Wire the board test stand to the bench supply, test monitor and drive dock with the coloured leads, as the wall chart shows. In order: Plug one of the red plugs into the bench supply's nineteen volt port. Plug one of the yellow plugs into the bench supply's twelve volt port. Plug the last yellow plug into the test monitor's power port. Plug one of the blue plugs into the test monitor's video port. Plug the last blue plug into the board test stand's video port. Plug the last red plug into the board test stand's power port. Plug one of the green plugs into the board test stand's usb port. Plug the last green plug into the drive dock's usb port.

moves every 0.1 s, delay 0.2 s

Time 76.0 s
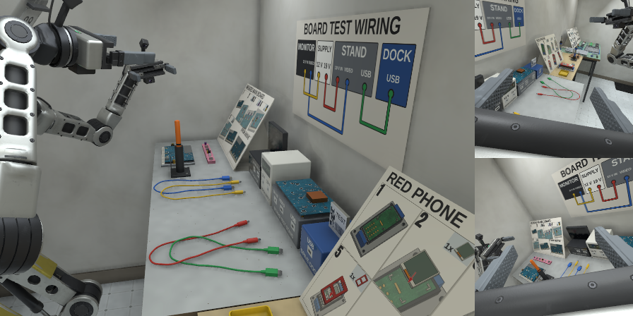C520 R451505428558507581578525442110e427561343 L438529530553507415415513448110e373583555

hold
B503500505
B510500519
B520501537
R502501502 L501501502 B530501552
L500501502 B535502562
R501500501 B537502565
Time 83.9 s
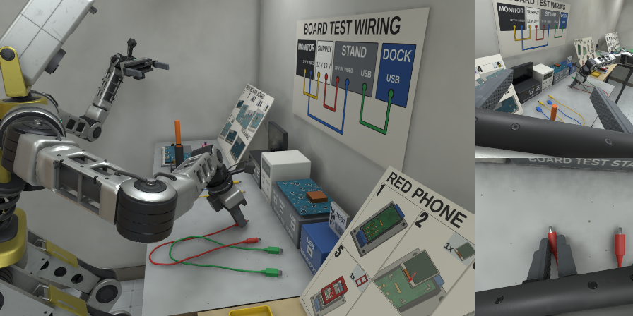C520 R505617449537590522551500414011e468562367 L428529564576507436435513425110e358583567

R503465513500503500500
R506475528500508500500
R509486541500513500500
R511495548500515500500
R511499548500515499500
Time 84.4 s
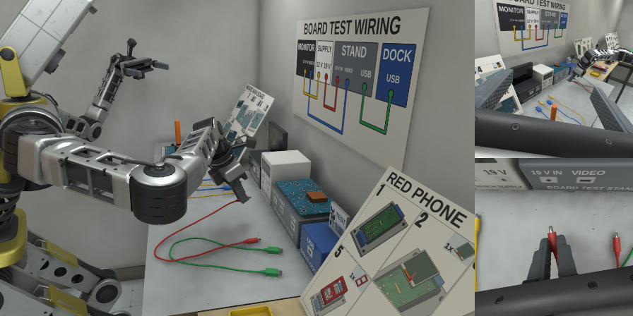C520 R507602458539590519543500410011e472558374 L428529564576507436435513425110e358583567

R512505541500513499500
R514510532500510499500
R515514519
R514515509500502500500
R508510503
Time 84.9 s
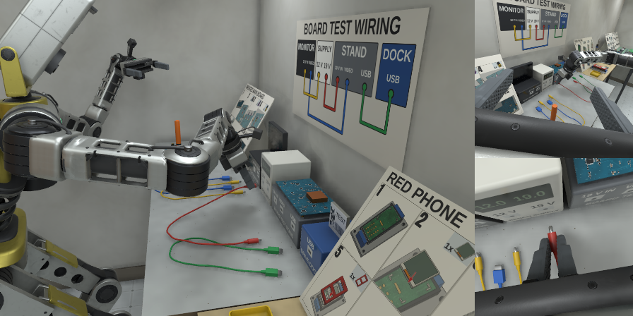C520 R513604479542590509522500402011e479560401 L428529564576507436436513425110e358583567

R503504500
hold
hold
hold
hold
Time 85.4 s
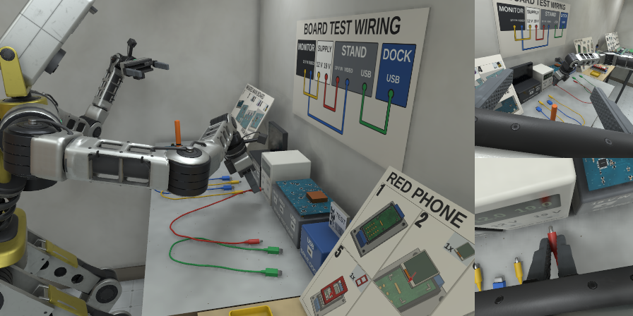C520 R516607480542590509521500402011e478562405 L428529564576507436435513425110e358583567

hold
hold
R504500500
R509500500
R510500501
R508500501
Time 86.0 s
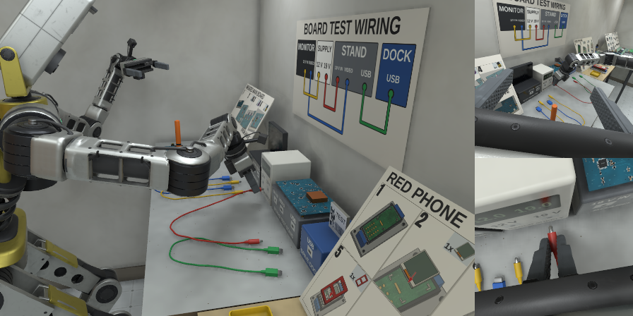C520 R516607480542590509521500402011e478562405 L428529564576507436435513425110e358583567

R507499502
R508498502
R510498502501500499500
R511498502
hold
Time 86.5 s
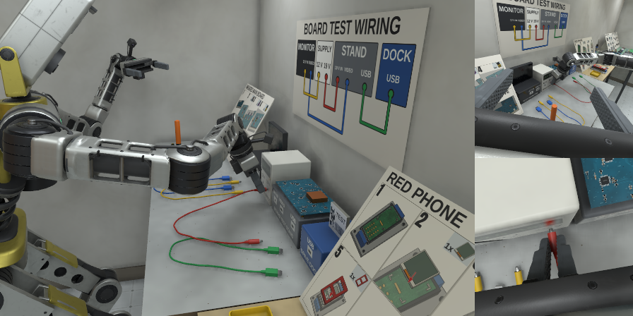C520 R520607481541591508521499402010e478561407 L428529564576507436435513425110e358583567

hold
hold
hold
hold
R502499500
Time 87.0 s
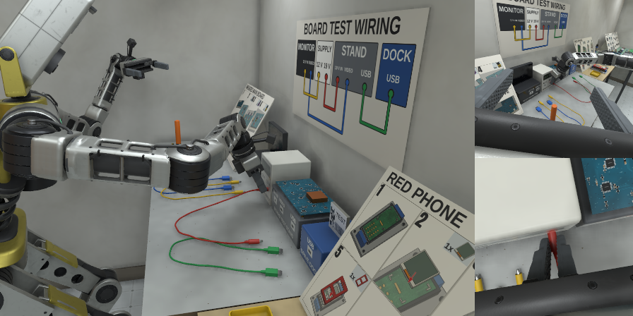C520 R521607481541591508521500402010e478561407 L428529564576507436435513425110e358583567

R499500500e501496497
R498500500e501496498
Re500499498
hold
hold
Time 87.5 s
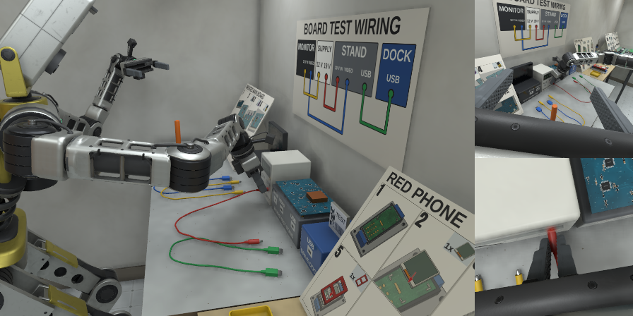C520 R521607481543590509521500402010e479560406 L428529564576507436435513425110e358583567

hold
R498499500500500500514
hold
hold
hold
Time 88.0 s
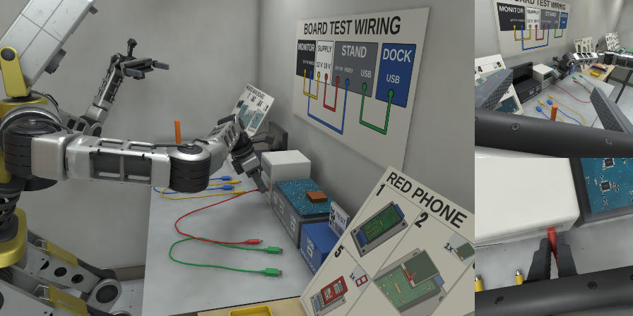C520 R521607481543590509521500402010e478560406 L428529564576507436435513425110e358583567

hold
hold
R496492499
R491483499500500500505
R484478506500501500500
R478480514
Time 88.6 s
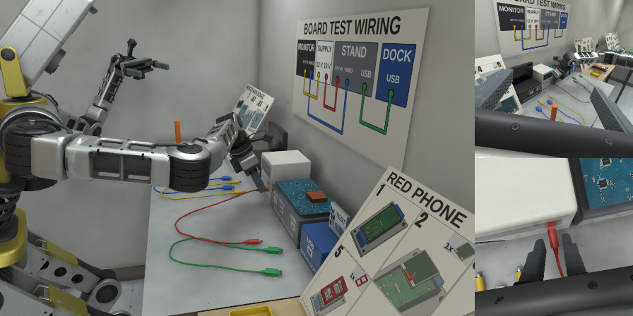C520 R520605480543590509521500402028e479560406 L428529564576507436435513425110e358583567

R474488525500501500500
R473497531500502499500
R475505532500502499500
R479510527500502499503
R487515516
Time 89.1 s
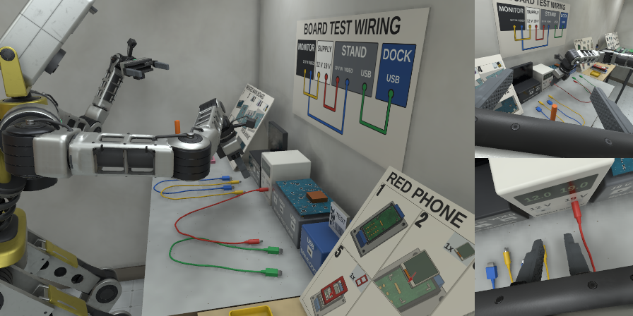C520 R507599491544589508519500402029e478557413 L428529564576507436435513425110e358583567

R495515507
R499510501500500500494
hold
hold
hold
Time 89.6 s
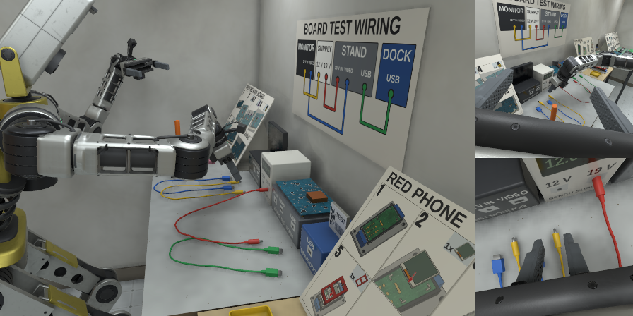C520 R502604497544589507517500401026e477560421 L428529564576507436435513425110e358583567

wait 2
R501511500
R501521500
R500524499
R500520500
R500517500
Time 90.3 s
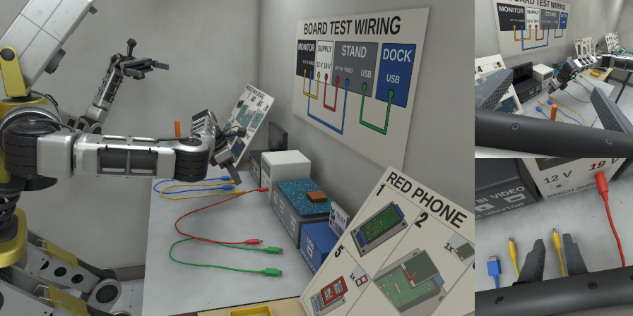C520 R503609497544589507517500401026e476562421 L428529564576507436435513425110e358583567

R500514500
R499508500
hold
R500500500
R500500500500500500474
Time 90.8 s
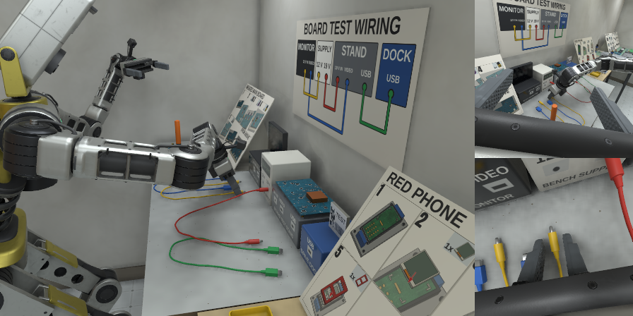C520 R503617497544589507517500401026e476566421 L428529564576507436435513425110e358583567

hold
hold
hold
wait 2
R500490500
R501480500
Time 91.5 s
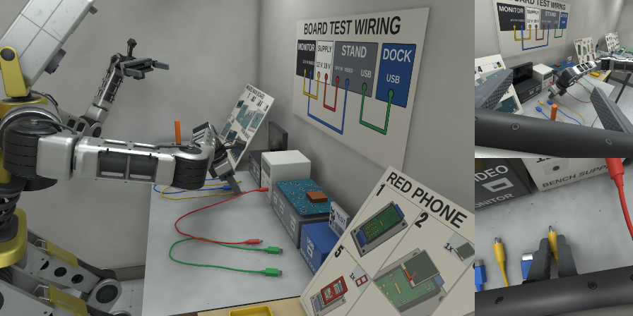C520 R503617497544589508517500401011e476566421 L428529564576507436435513425110e358583567

R504471497500499500500
R507470494
R515480489500498500500
R522495488500497500500
R522506492
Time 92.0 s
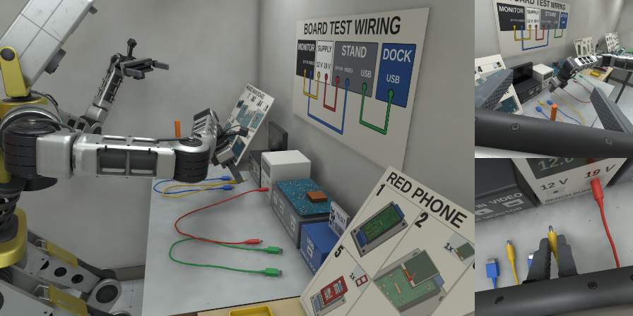C520 R505605495544589508518500402011e477561419 L428529564576507436435513425110e358583567

R516509498
R509506501
hold
hold
hold
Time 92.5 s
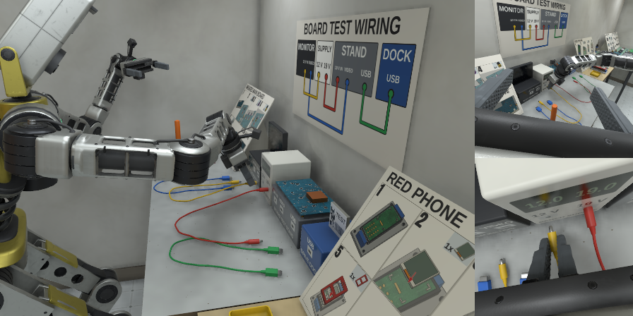C520 R513607493544589509520500402011e477561417 L428529564576507436435513425110e358583567

hold
R504500501
R508500502
R509500502
R508500502
R508499501
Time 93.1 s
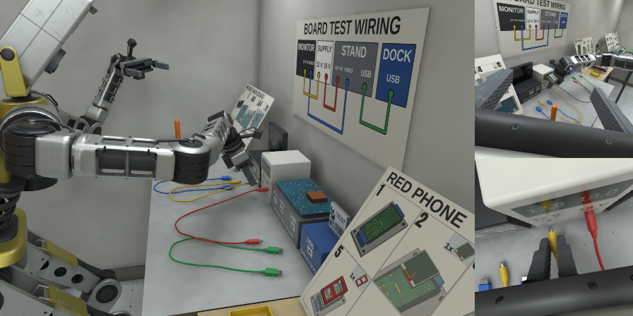C520 R515607493544589509520500402011e477561417 L428529564576507436435513425110e358583567

R508499502
R510498502
R510498502
R509498502
hold
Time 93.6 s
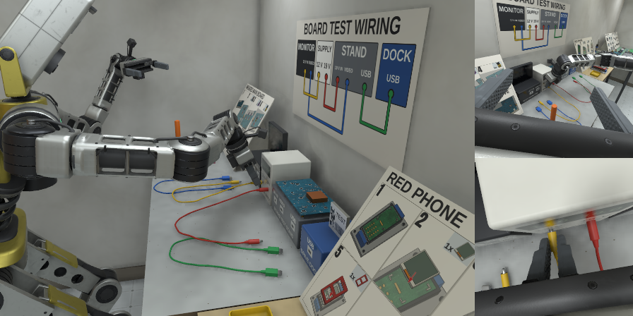C520 R518607494543590508520499402011e477561419 L428529564576507436435513425110e358583567

hold
R506498501
hold
R504499501
R501500500
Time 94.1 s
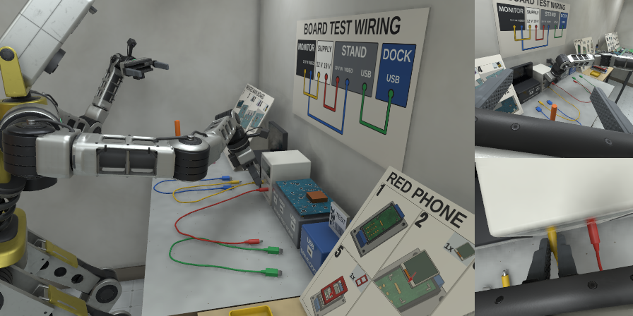C520 R518607494543590508520499402011e477560420 L428529564576507436435513425110e358583567

R498500499
hold
hold
hold
R498500500500500500514
hold
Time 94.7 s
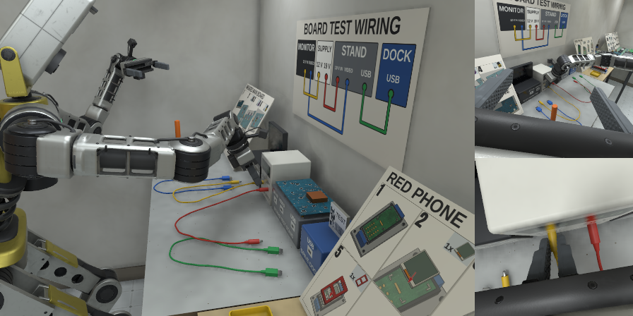C520 R518607494544589509521500402011e477561419 L428529564576507436435513425110e358583567

hold
hold
hold
hold
R495490499
R489481500500500500505
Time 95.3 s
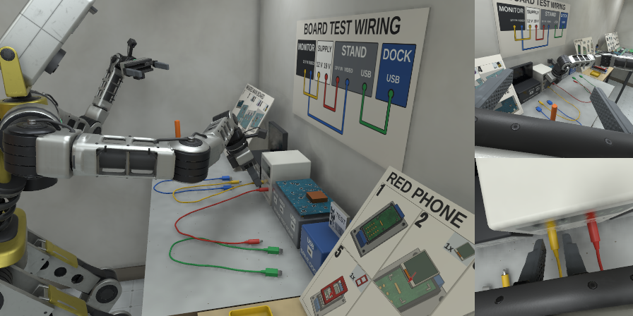C520 R518607494545589510521500402025e477561419 L428529564576507436435513425110e358583567

R482477510
R477482522500501500497
R474489535
R475497540500501499500
R477503540500502499500
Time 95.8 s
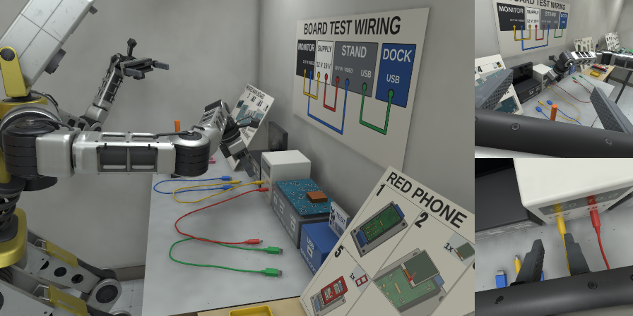C520 R511599498545589510520500402030e477557422 L428529564576507436435513425110e358583567

R479508536
R486513524
R494516511
R499512502
hold
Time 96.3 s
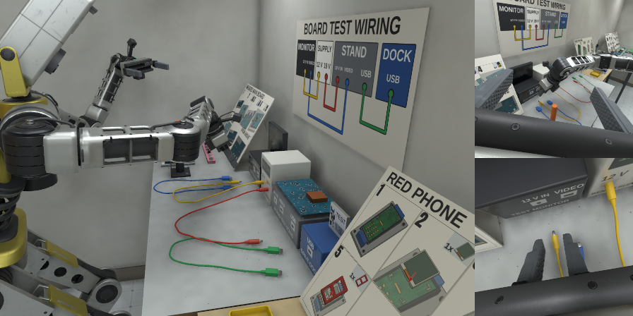C520 R499602517546589508518500402027e470558440 L428529564576507436436513425110e358583567

hold
hold
R500510500500501499500
R500521500500502499500
R500524499500502500500
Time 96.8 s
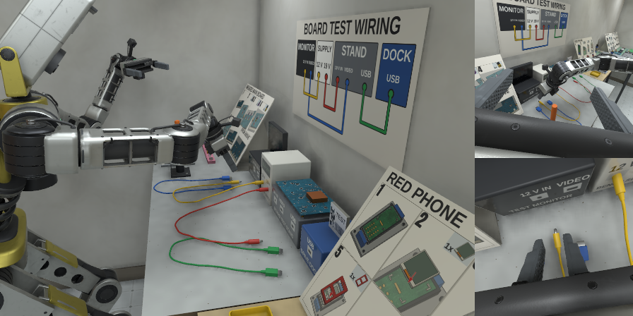C520 R499605517546589509518500402027e469559440 L428529564576507436435513425110e358583567

R500520499
R500517500
R500515500
R500508500
R500502500
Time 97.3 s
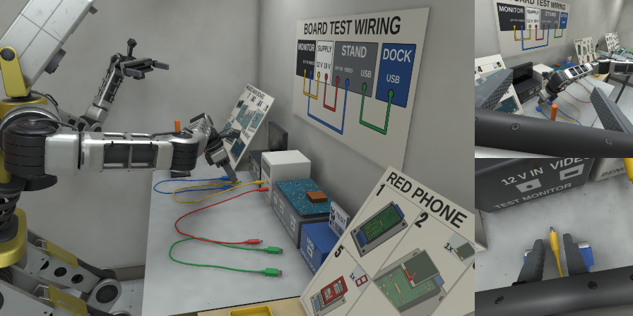C520 R499615517546588507516500401027e468564441 L428529564576507436435513425110e358583567

hold
R499500500500500500473
hold
R500500500
hold
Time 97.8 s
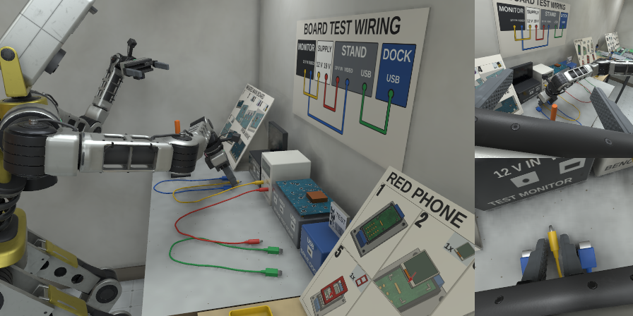C520 R499617517546588507516500401011e468565441 L428529564576507436435513425110e358583567

hold
hold
R500491500
R501482500
R502473501
R504471503500499500500
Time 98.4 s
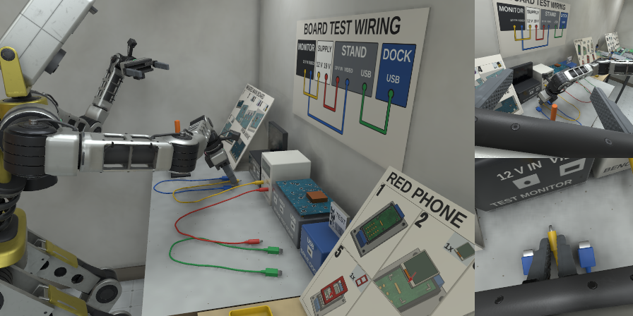C520 R499615517546588508516500401011e468565441 L428529564576507436435513425110e358583567

R511480507500497500500
R517494510500496500500
R518503508500497500500
R514506505
R507505502
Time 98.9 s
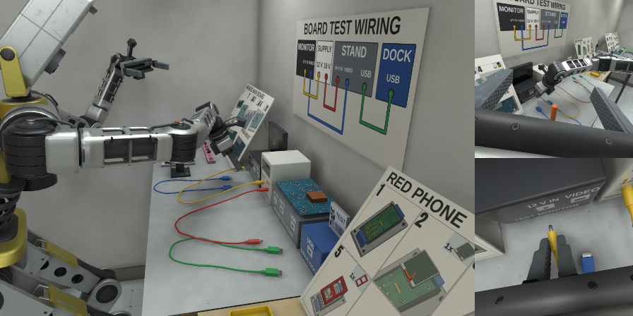C520 R504606520546588509520500402011e468559443 L428529564576507436435513425110e358583567

hold
R500500500
hold
R501500500
R505500500
R508500501
R509500502
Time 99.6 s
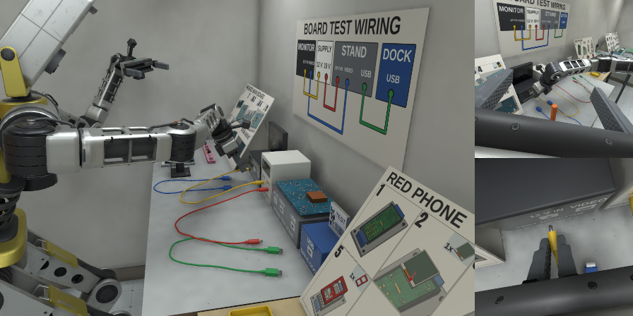C520 R507607521546588510520500402011e467559445 L428529564576507436435513425110e358583567

R508500502
R508499501
R508499501
R510499502
R511498502
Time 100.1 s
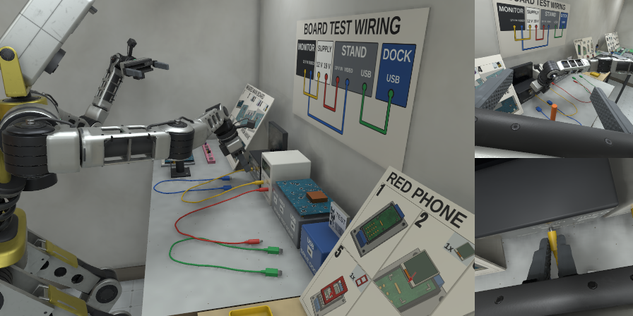C520 R511607521545589509520500402011e465559447 L428529564576507436435513425110e358583567

R510498501
hold
hold
R502499500
R498500499
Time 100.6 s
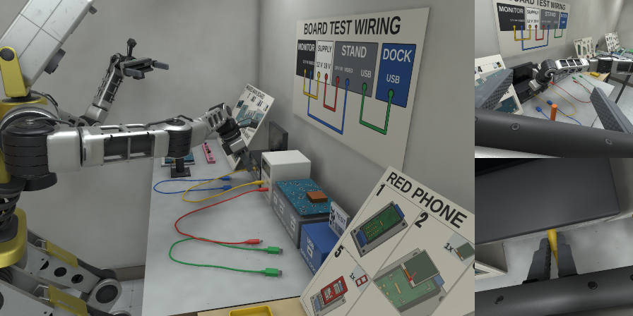C520 R513607522544589509520500402011e464558449 L428529564576507436435513425110e358583567

hold
R498500499
hold
hold
R498500499499500500514
hold
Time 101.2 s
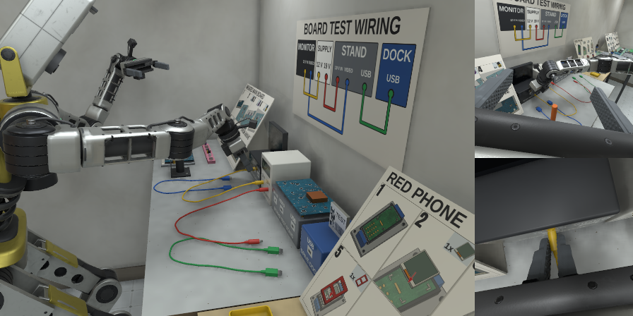C520 R513607522546588510520500402011e465558448 L428529564576507436435513425110e358583567

hold
R500501500500500501500
hold
R499500500
hold
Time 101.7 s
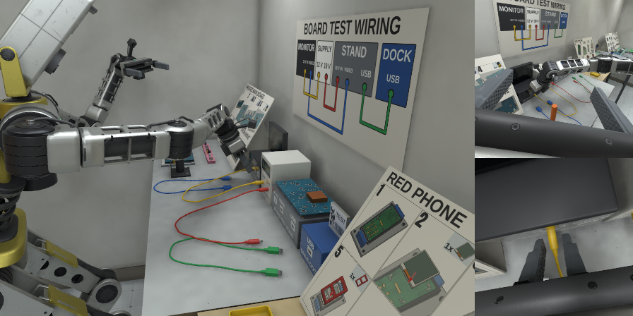C520 R512607522546588509521500402025e465558448 L428529564576507436435513425110e358583567

hold
hold
R495489498
R487479495500500500510
R477477487500502500500
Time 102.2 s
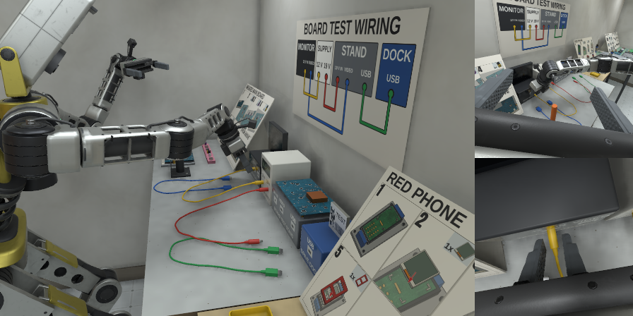C520 R512607521546589509521500402025e465558448 L428529564576507436435513425110e358583567

R469484477500504500500
R466494469500506501500
R467504468500507501500
R477514478499505501500
R489518489499502501500
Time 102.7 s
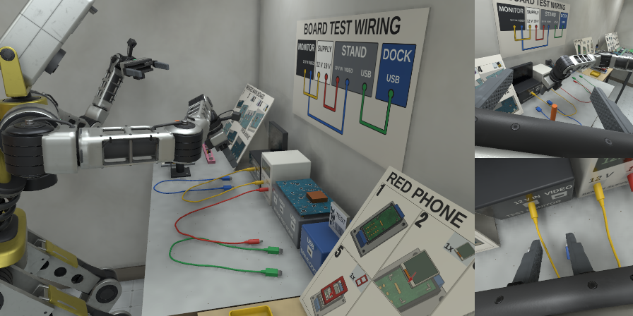C520 R498599511546588507515500401035e472556436 L428529564576507436435513425110e358583567

R496514496
hold
hold
hold
R500511500
R500521499
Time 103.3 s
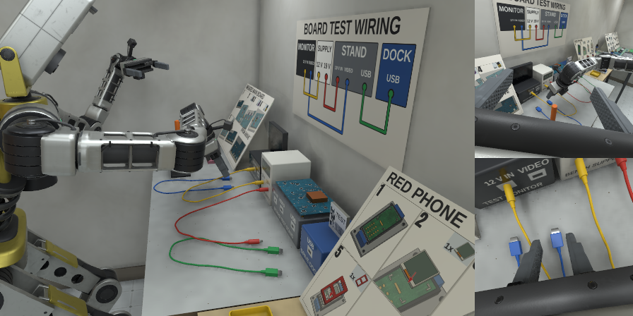C520 R493605506546589505512500401035e473560431 L428529564576507436435513425110e358583567

R500524499
R501520500500501500500
R500517500
R500514500
R500508500
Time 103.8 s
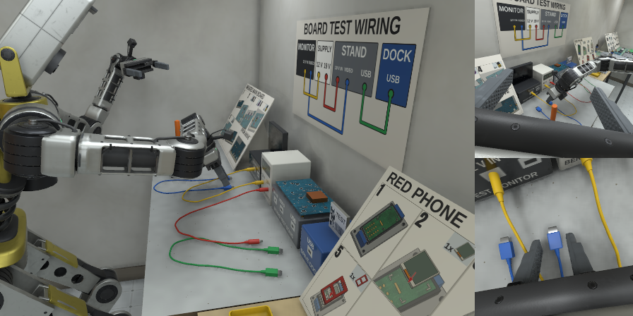C520 R493613506545589505511500401035e473564431 L428529564576507436435513425110e358583567

hold
hold
R500500500500500500466
hold
hold
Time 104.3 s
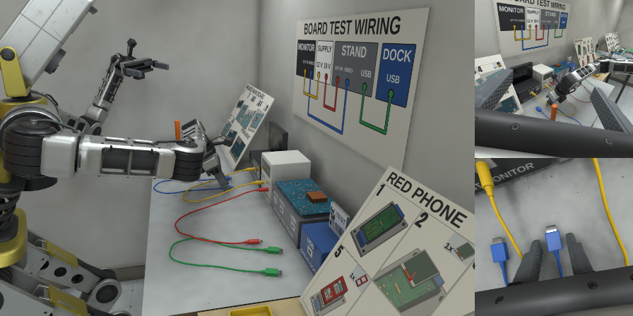C520 R493617506545589505511500401035e472566431 L428529564576507436435513425110e358583567

hold
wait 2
R500488500
R502477500500499500500
R509469501500497500500
R519470502500496500500
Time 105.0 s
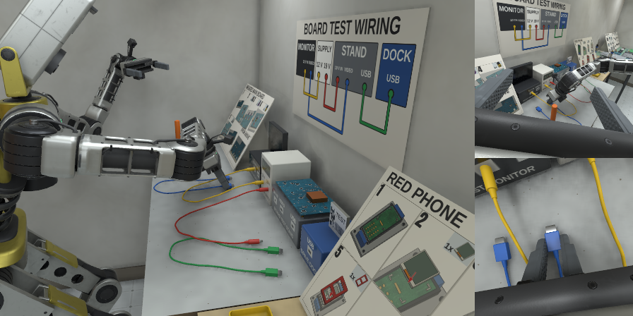C520 R493614506546589505511500401019e472566431 L428529564576507436435513425110e358583567

R529482504500495500500
R533497505500494500500
R529506505500495500500
R521508504
R511506502
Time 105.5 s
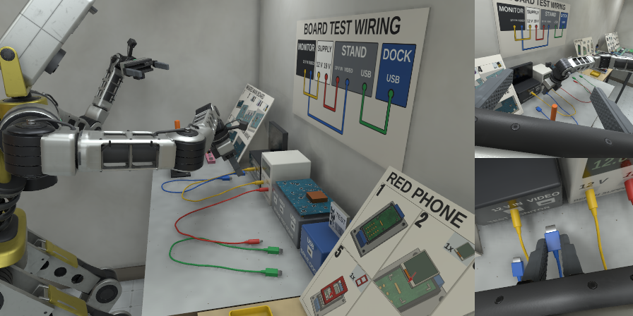C520 R506605508544589508519500402019e474559431 L428529564576507436435513425110e358583567

hold
hold
hold
R505501500
R509501500
R509500501
